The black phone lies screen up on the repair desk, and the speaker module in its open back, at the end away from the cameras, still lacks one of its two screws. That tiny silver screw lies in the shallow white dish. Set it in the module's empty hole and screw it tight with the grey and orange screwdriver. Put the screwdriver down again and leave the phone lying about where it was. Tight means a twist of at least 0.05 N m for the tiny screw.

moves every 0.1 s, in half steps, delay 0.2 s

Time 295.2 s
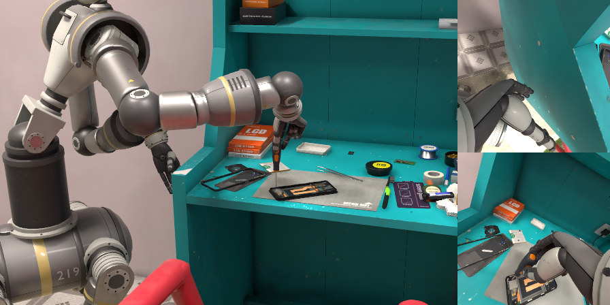C519 R529632636478597512545500589014t514524605i521552606m505549605r491537547l482535543e455597592 L464668675525541412469418453081t513510603i518411604m503411605r489410602l476412586e391663750

R495506496501562502500e444530493
R495506496501564502500
R495506496500564500500m501498499
R495506496498564501500
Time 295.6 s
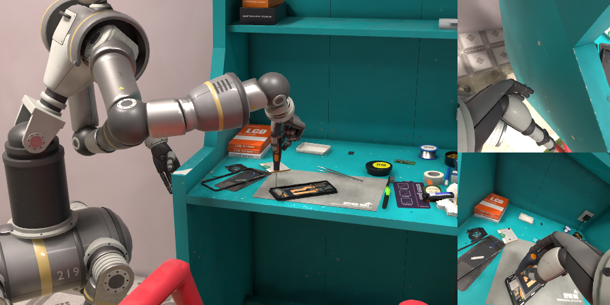C519 R529632636483597519574500567013t512525604i521553606m504550605r491537547l482535543e445603591 L464668675525541412469418453081t513510603i518411604m503411605r489410602l476412586e391663750

R495506496498564501500
R494506496500564500500
R494506496500564500500
R495506498500564500500t505509498
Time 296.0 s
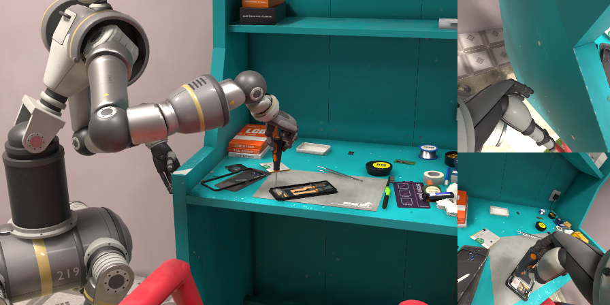C519 R528632635493597524596500526013t512525604i521552606m505550605r491537547l482535543e436606590 L464668675525541412469418453081t513510603i518411604m503411605r489410602l476412586e390663750

R493506499500564500500
R493506499500564500500
R494506501500564500500e513496500
R495506503501564502500
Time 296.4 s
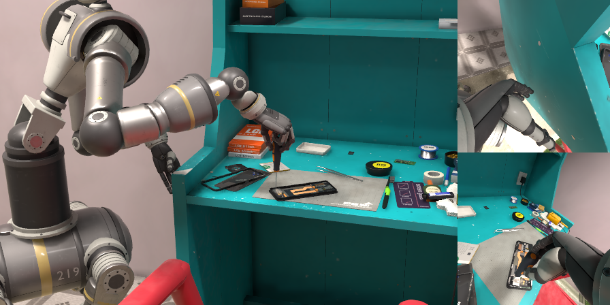C519 R527632635504597524599500486013t513525604i521552606m506550605r491537547l482535543e434607591 L464668675525541412469418453081t513510603i518411604m503411605r489410602l476412586e391663750

R495506503501564502500
R495506503500560500500
R496506502500538500500
hold
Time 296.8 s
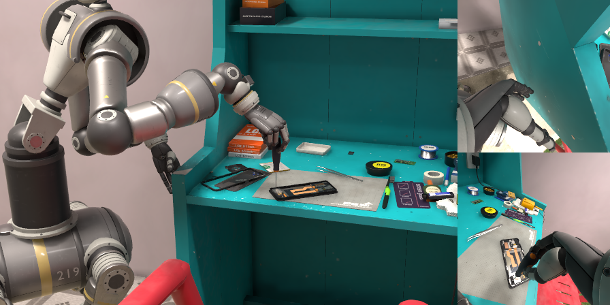C519 R526632635516597520578500438013t513525604i521553606m506550605r491537547l482535543e441606591 L464668675525541412469418453081t513510603i518411604m503411605r489410602l476412586e391663750

hold
hold
R500502500
R500500500498494501500
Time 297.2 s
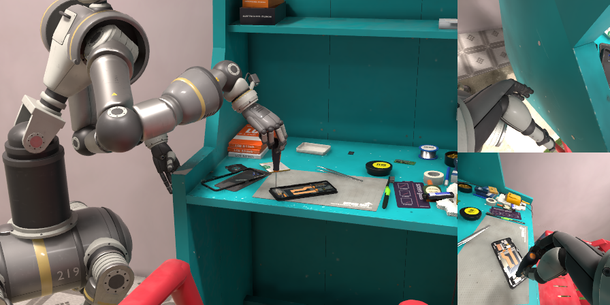C519 R526632635518597518571500430013t513525604i521553606m506550605r491537547l482535543e443605591 L464668675525541412469418453081t513510603i518411604m503411605r489410602l476412586e391663750

R504500498498466501500
R505500497501434502500e453510497
R507500496500420500500t502511497i497489496m499500500
R508502498499418498500
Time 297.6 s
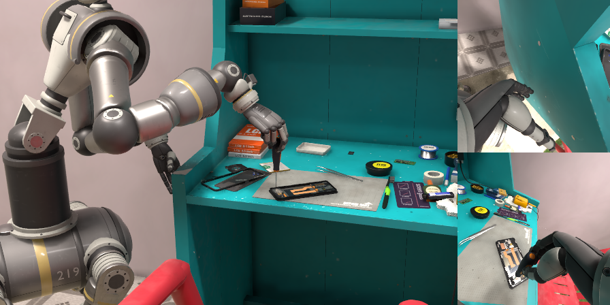C519 R526632635514597520582500443014t514524605i521553606m505549605r491537547l482535543e441606591 L464668675525541412469418453081t513510603i518411604m503411605r489410602l476412586e391663750

R509502500500416500500
R507500501500416500500
R507502501500416500500i498490497m500497498
R506502504500416500500
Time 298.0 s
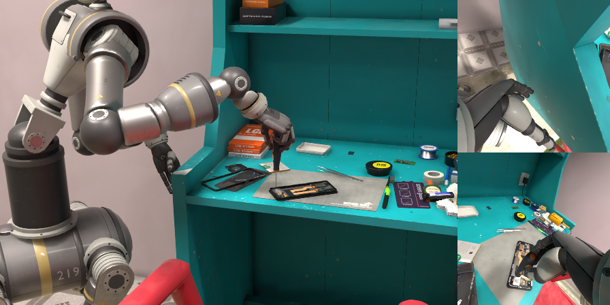C519 R528632635499597525600501502014t514524605i520553606m505549605r491537547l482535543e434606590 L464668675525541412469418453081t513510603i518411604m503411605r489410602l476412586e391663750

R505500506502416499500
R505500506502416499500
R504502507499416498500t500511497m501499500
R504500507499420498500
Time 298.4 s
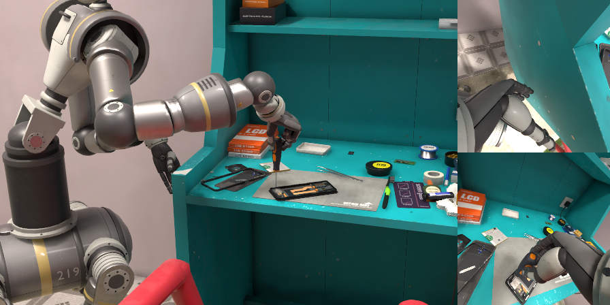C519 R529632636484597521580500560014t515524605i519553606m505548604r491537547l482535543e442602590 L464668675525541412469418453081t513510603i518411604m503411605r489410602l476412586e390663750

R502500504500450500500
hold
R497500499500498500500
Rt500509498i499491497m500499500
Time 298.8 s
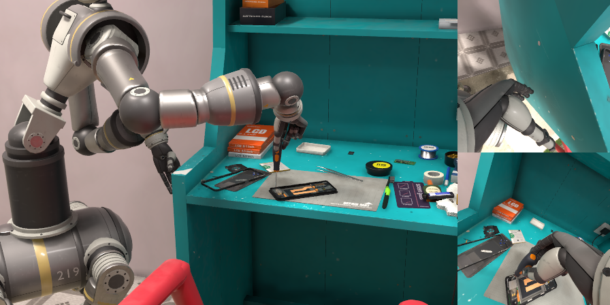C519 R529632636477597512545500589014t514524605i519553606m505548604r491537547l482535543e455596592 L464668675525541412469418453081t513510603i518411604m503411605r489410602l476412586e390663750

R500502500t500508498m499500500r500499501
R500506500i499492498l500499501
R500510500500502500500
R499508498500518500500
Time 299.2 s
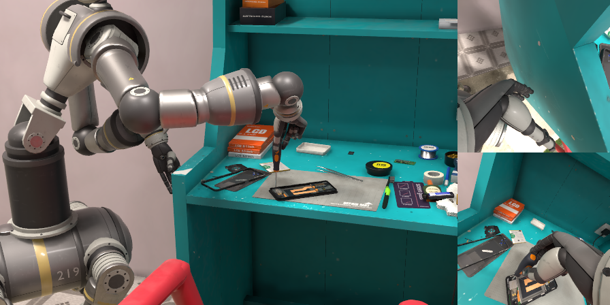C519 R529632636477597512545500589014t513524605i520552606m505549605r491536547l482535543e455596592 L464668675525541412469418453081t513510603i518411604m503411605r489410602l476412586e390663750

R498508496500534500500t500510497i499491497
R497508495498542501500m501498499
R497508495498544501500t502511497i499490497e458516492
R495506496500544500500r500501499l501501499
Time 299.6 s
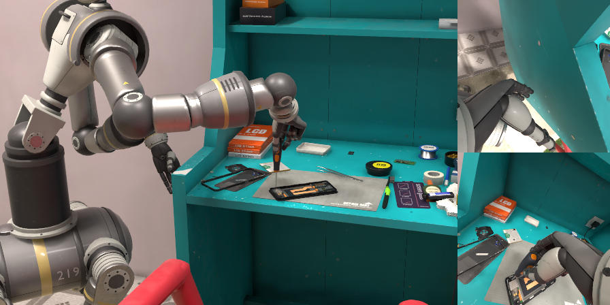C519 R529632636480597516562500578014t511524604i520552606m505549605r491536548l481534543e450599591 L464668675525541412469418453081t513510603i518411604m503411605r489410602l476412586e390663750

R495506496500542500500i498491497
R498506496500528500500t504511497
hold
R500506500
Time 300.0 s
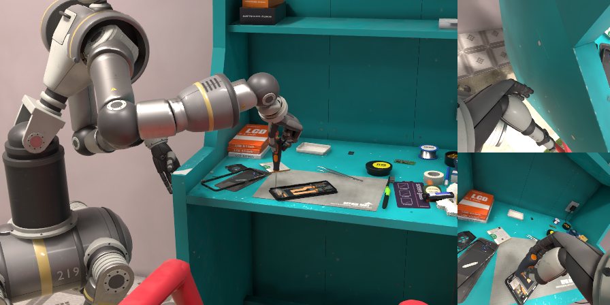C519 R529632635485597520581500559013t511524604i521551606m506549604r492536547l482535543e444602590 L464668675525541412469418453081t513510603i518411604m503411605r489410602l476412586e390663750

hold
R498506501498504501500
R497506499498522501500t505511498
R495506496501540502500
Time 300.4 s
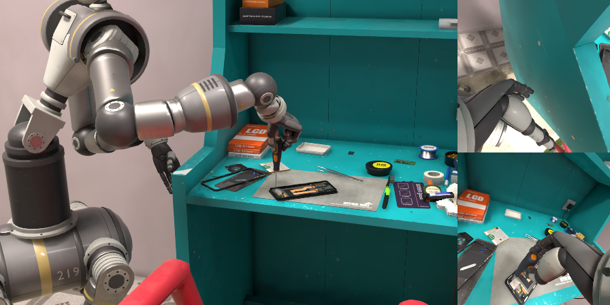C519 R529632635486597521582499557013t511524604i521552606m506549604r492537547l482535543e443602590 L464668675525541412469418453081t513510603i518411604m503411605r489410602l476412586e390663750

R494506496501550502500
R495506496500548500500
R496506497500530500500
R497506499500512500500
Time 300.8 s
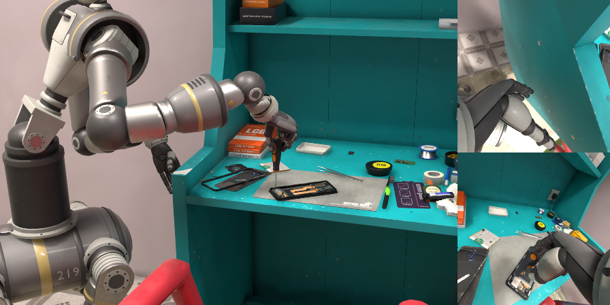C519 R528632635492597524595500532014t512524605i521552606m506549604r492537547l482535543e438604590 L464668675525541412469418453081t513510603i518411604m503411605r489410602l476412586e391663750

hold
hold
R497506499498522501500
R495508498498544501500
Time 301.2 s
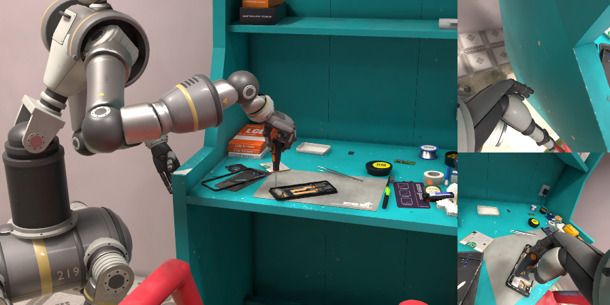C519 R528632635495597525597499523014t512524605i521552606m506549604r492537547l482535543e436605590 L464668675525541412469418453081t513510603i518411604m503411605r489410602l476412586e391663750

R493506499500552500500t505511497m499498499
R495506498500548500500
R497506499500530500500
hold
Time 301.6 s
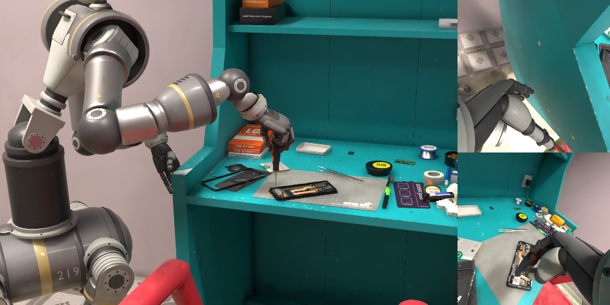C519 R527632635502597525600500494014t513524605i521552606m505549604r492537547l482535543e433606590 L464668675525541412469418453081t513510603i518411604m503411605r489410602l476412586e391663750

hold
hold
R498506501501522502500e501494497
R494506501501544502500
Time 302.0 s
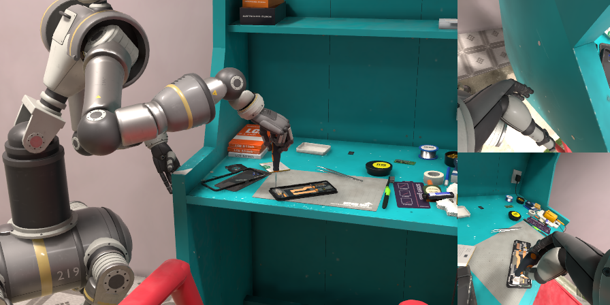C519 R527632635504597525599499485013t513525604i521552606m505549604r492537547l482535543e433606590 L464668675525541412469418453081t513510603i518411604m503411605r489410602l476412586e391663750

R494506501498552501500
R494506501498550501500
R496506502500532500500
Rm500499500
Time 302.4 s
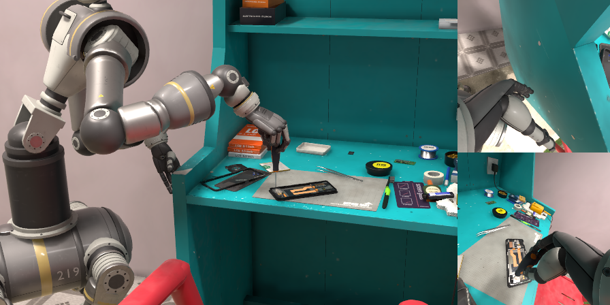C519 R526632635512597522588500453013t513525604i521552606m505549604r492537547l482535543e436606590 L464668675525541412469418453081t513510603i518411604m503411605r489410602l476412586e390663750

hold
hold
R500502500
R500498500501496502500
R504500500501468502500
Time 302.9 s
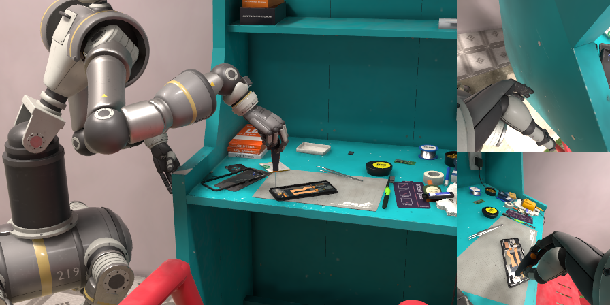C519 R526632635513597521586499449013t513525604i521552606m505549604r492537547l482535543e436606590 L464668675525541412469418453081t513510603i518411604m503411605r489410602l476412586e391663750

R508500498500438500500
R508500498500424500500
R509500500500420500500
R510500502499420498500t501511497m501501501
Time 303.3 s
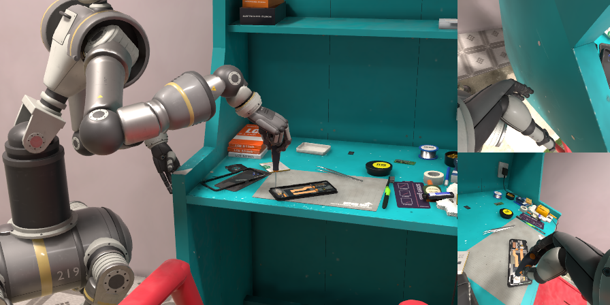C519 R527632635503597525599501485013t515524605i521553606m505548604r492537547l482535542e434606590 L464668675525541412469418453081t513510603i518411604m503411605r489410602l476412586e391663750

R508500503499422498500
R507500505500422500500
R505500506500420500500
R505500506502420499500m500499499
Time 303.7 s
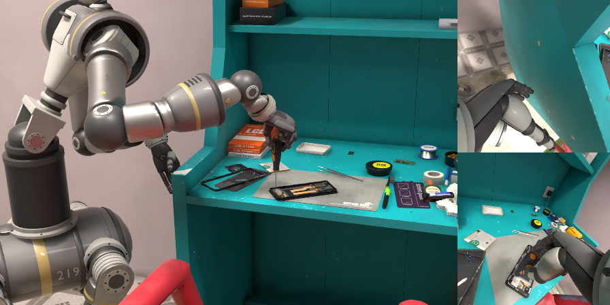C519 R528632635491597523593500535014t514524605i521553606m505549605r492537547l482535542e437603590 L464668675525541412469418453081t513510603i518411604m503411605r489410602l476412586e391663750

R504500507502420499500
R504500507500420500500e570452509
R504500507499426498500
R500500504499454498500
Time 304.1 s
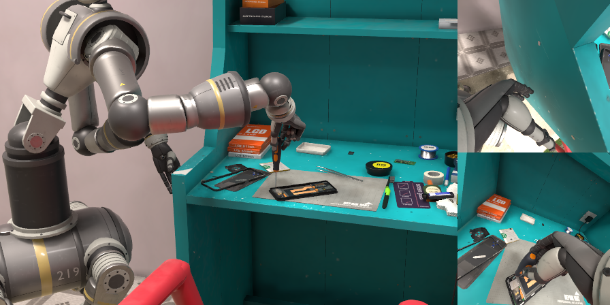C519 R529632636479597515557500582014t514524605i521553606m506549605r492537547l482535542e450599591 L464668675525541412469418453081t513510603i518411604m503411605r489410602l476412586e390663750

R501500502500484500500
hold
R500500500
R500502500t501510497
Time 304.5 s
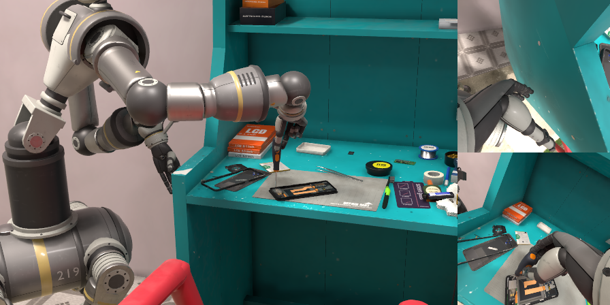C519 R529632637476597508532500595014t514524605i521553606m506549605r492537547l482535542e459591592 L464668675525541412469418453081t513510603i518411604m503411605r489410602l476412586e390663750

R500506500
R500508500500504500500
R498508496500526500500
R497508495498552501500
R496506493498564501500
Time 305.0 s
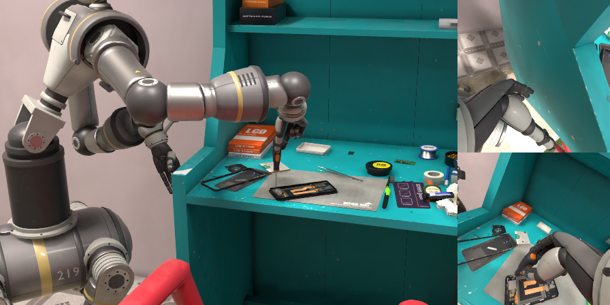C519 R529632637476597509533499594014t514524604i520552606m506549604r492537547l482535542e459591592 L464668675525541412469418453081t513510603i518411604m503411605r489410602l476412586e390663750

R496506493500566500500e436534490
R494506492500566500500e439522491
R493506495500562500500
R496506497500540500500
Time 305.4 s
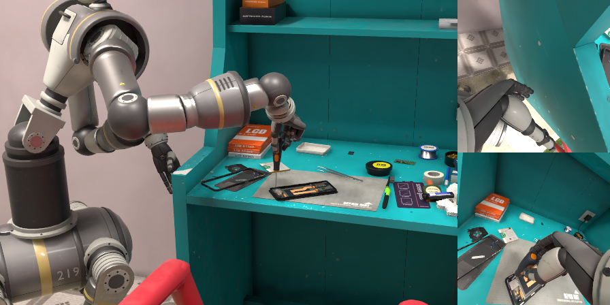C519 R529632636483597519573500568014t512525604i521552606m506550605r492537547l482535542e445600590 L464668675525541412469418453081t513510603i518411604m503411605r489410602l476412586e390663750

hold
hold
hold
R496506497500524500500
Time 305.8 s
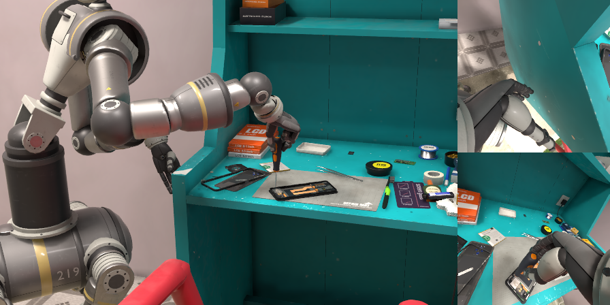C519 R528632635488597522587500549014t512525604i521552606m506550605r492537547l482535542e441601589 L464668675525541412469418453081t513510603i518411604m503411605r489410602l476412586e390663750

R494506496500548500500
R491506496501558502500
R494506496501560502500t504510498i498490497
R494506496498560501500
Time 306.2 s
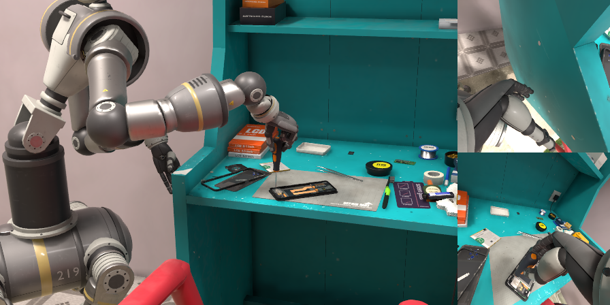C519 R528632635492597524594500534014t512525604i521552606m506550605r492537547l482535542e437602589 L464668675525541412469418453081t513510603i518411604m503411605r489410602l476412586e390663750

R493506499498554501500
R496506500500534500500
hold
Rt505511497
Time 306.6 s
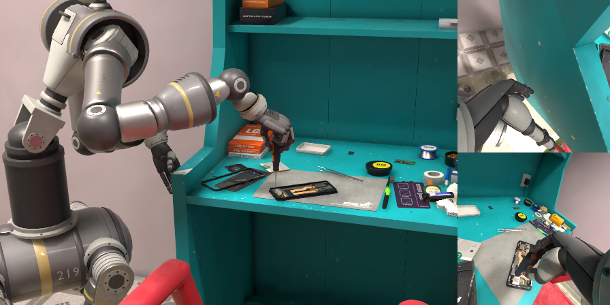C519 R527632635502597525600500492014t512525604i521552606m506550605r492537547l482535542e433604589 L464668675525541412469418453081t513510603i518411604m503411605r489410602l476412586e390663750

hold
R499506498500506500500
R497506499498526501500
R494506501499546503500
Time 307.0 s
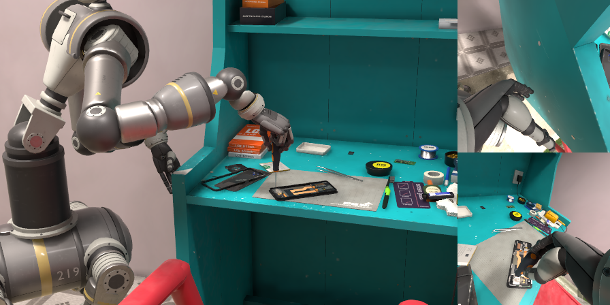C519 R527632635504597525599500487014t513525604i521552606m506550605r492537547l482535542e433604589 L464668675525541412469418453081t513510603i518411604m503411605r489410602l476412586e390663750

R492506502501556502500
R494506501500558500500
R495506503500558500500e536486500
R495506503500554500500
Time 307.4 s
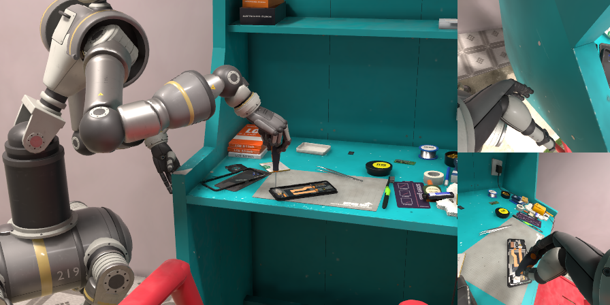C519 R526633635510597523592500460014t513525604i521552606m506550605r492537547l482535542e435605590 L464668675525541412469418453081t513510603i518411604m503411605r489410602l476412586e390663750

R496506502498536501500
hold
hold
hold
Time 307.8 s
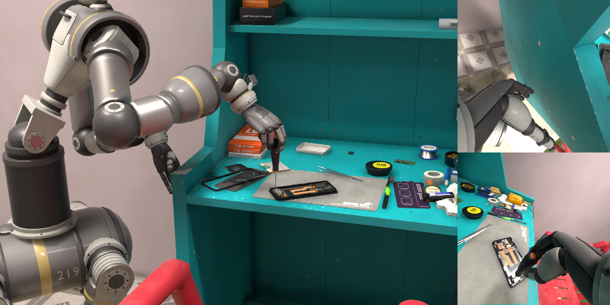C519 R526632635518597518572499430014t513525604i521552606m506550605r492537547l482535542e442602590 L464668675525541412469418453081t513510603i518411604m503411605r489410602l476412586e391663749

R499502503499500503500
R502500504497496504500
R505500502496468502500
R506500499498438501500
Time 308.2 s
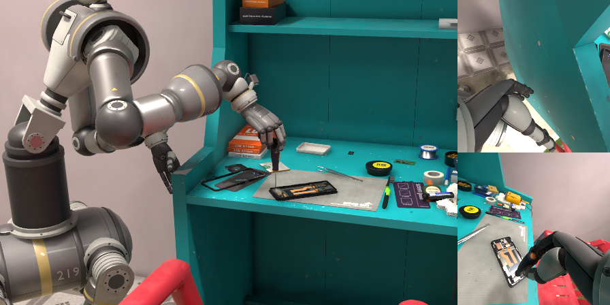C519 R525632635517597517571500430014t514525604i521552606m506550605r492537547l482535542e443602590 L464668675525541412469418453081t513510603i518411604m503411605r489410602l476412586e391663749

R504500495500426500500e449512497
R505500497500424500500
R506500499500424500500
R507502501500424500500
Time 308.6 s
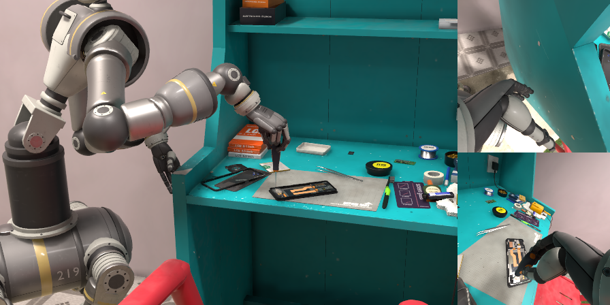C519 R527632635506597522597500475014t515524604i521553606m506549604r492537547l482535542e435604589 L464668675525541412469418453081t513510603i518411604m503411605r489410602l476412586e390663750

R507502501500422500500
R505500502500422500500t501510497
R505500504500422500500
R505500506500422500500
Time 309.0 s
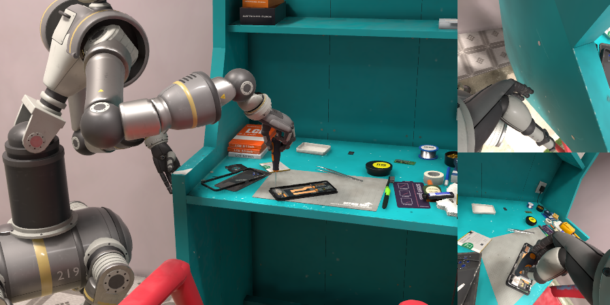C519 R527632635494597522597500524014t515524605i521553606m506549604r492537547l482535542e435602589 L464668675525541412469418453081t513510603i518411604m503411605r489410602l476412586e390663750

R505500504502422499500
R503502505502422499500
R501500506499424498500
R501500506499428498500
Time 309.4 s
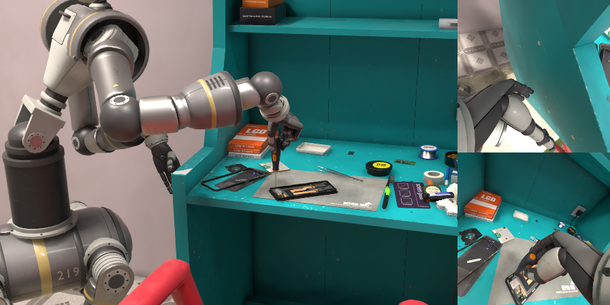C519 R528632636483597517568499573014t514524604i521552606m506549604r492537547l482535542e445599590 L464668675525541412469418453081t513510603i518411604m503411605r489410602l476412586e390663750

R502500504500454500500
hold
hold
hold
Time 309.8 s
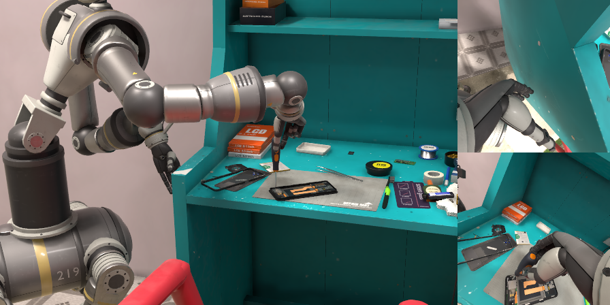C519 R528632637478597508532499595014t514524604i521552606m506549604r492537547l482535542e458592592 L464668675525541412469418453081t513510603i518411604m503411605r489410602l476412586e390663750

R500506500
R499508498500504500500
R498508496500520500500t501511497
R498506496498538501500e466518491
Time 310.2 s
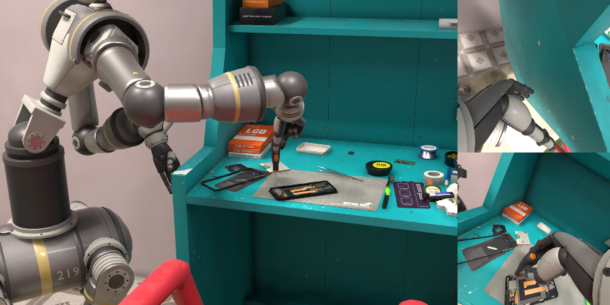C519 R528632637478597509533499594014t514524604i521552606m506549604r492537547l482535542e457592592 L464668675525541412469418453081t513510603i518411604m503411605r489410602l476412586e390663750

R498506496498548501500
R498506496500550500500
R497506495500550500500
R497506495500550500500
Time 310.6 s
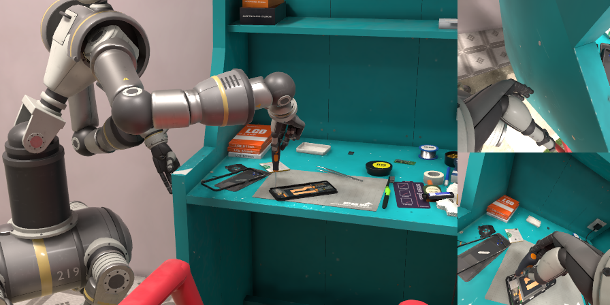C519 R528632637481597514557500582014t513525604i521552606m506549605r492537547l482535542e452595590 L464668675525541412469417453081t513510603i518411604m503411605r489410602l476412586e390663749

R498506496500550500500
R498506496500546500500
R499506498500530500500
Rt505510498
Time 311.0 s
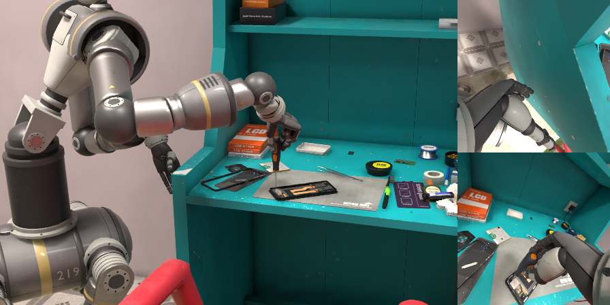C519 R528633636488597520585499553013t512525604i521552606m506550605r492537547l482535542e441600589 L464668675525541412469418453081t513510603i518411604m503411605r489410602l476412586e391663749

R499506498
hold
R497506499498504501500
R497506499498524501500
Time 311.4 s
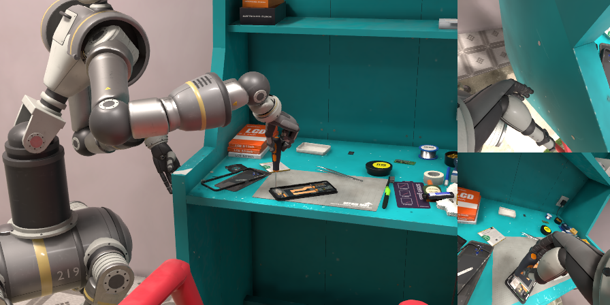C519 R528632636489597521587499549014t513525604i521552606m506550605r492537547l482535542e440601589 L464668675525541412469418453081t513510603i518411604m503411605r489410602l476412586e391663749

R496506497500546500500
R494506496500556500500
R495506498500558500500
R496506497500560500500
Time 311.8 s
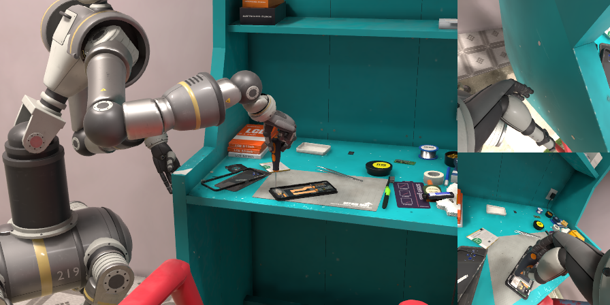C519 R528633635494597522596499529014t513525604i521552606m506549605r492537547l482535542e437602589 L464668675525541412469418453081t513510603i518411604m503411605r489410602l476412586e391663749

R495506498500556500500e492496497
R497506499500534500500
hold
R500506500
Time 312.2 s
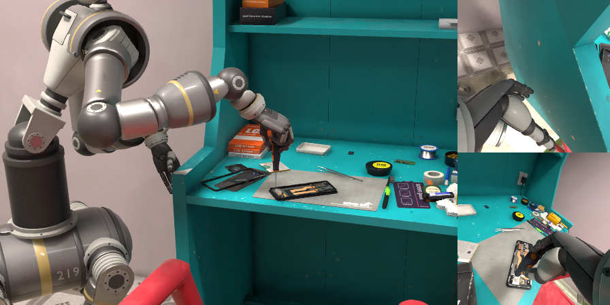C519 R527632635504597523599499489014t513525604i521552606m506549605r492537547l482535542e433602589 L464668675525541412469418453081t513510603i518411604m503411605r489410602l476412586e391663749

R500506500500502500500
hold
hold
R498506501499524503500
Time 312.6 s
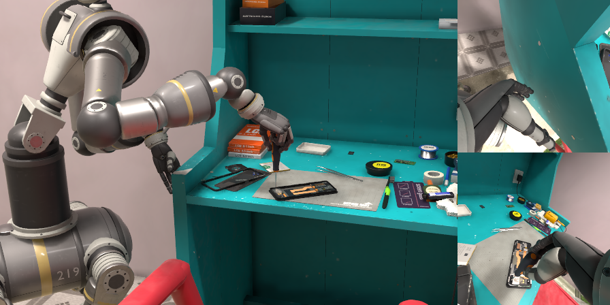C519 R527633635504597523599499487014t513525604i521552606m506549605r492537547l482535542e433602589 L464668675525541412469418453081t513510603i518411604m503411605r489410602l476412586e390663750

R494506501499548503500
R494506501500558500500
R494506501500558500500
R496506502500558500500
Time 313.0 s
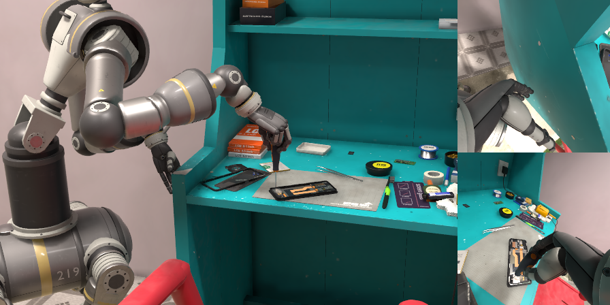C519 R526633635510597521592499460014t513525604i521552606m506549605r492537547l482535542e436602589 L464668675525541412469418453081t513510603i518411604m503411605r489410602l476412586e390663750

R496506502498556501500
R496506502498536501500
hold
R500506500
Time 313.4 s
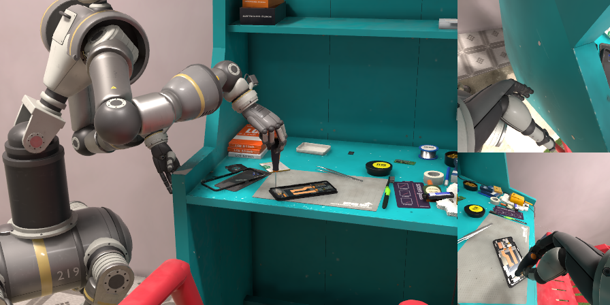C519 R526633635516597516573499431014t513525604i521552606m506549605r492537547l482535542e443601590 L464668675525541412469418453081t513510603i518411604m503411605r489410602l476412586e390663750

hold
hold
R500502500
R500500500501496502500
R504500498501468502500
